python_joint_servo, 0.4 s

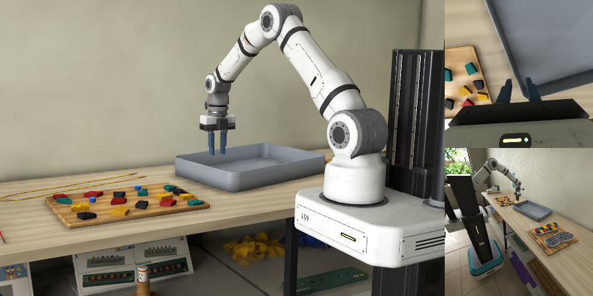R joints 86 43 83 0 53 6, 105 -621 127, 0 -1 -100, -100 3 0, 30. Torso joints 507. Base. Camera 978 1014 492, -47 -86 -19, -88 48 1
arm.servo_j([1.498, 0.758, 1.454, -0.003, 0.923, 0.109])
arm.gripper.move(0.030)
torso.move(0.507)
base.move(0.000, 0.000, 0.000)

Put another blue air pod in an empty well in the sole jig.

arm.servo_j([1.349, 0.853, 1.269, 0.004, 1.008, 0.246])
